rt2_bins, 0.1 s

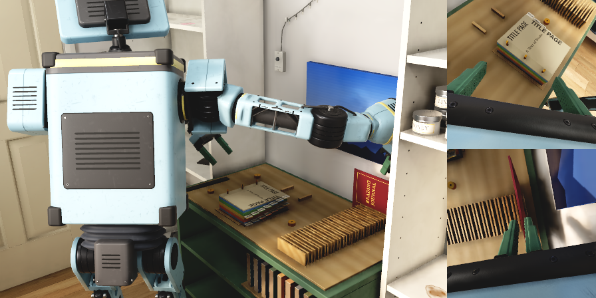R 160 -789 200, 32 26 -91, 63 -78 0, 12. L 356 -246 177, -30 -65 -70, -91 41 1, 110. Base. Camera -1315 -407 817, 94 8 -34, 8 -100 -4

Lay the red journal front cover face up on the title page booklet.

0 128 128 117 128 128 128 227 128 128 128 128 128 128 0 128 128 128
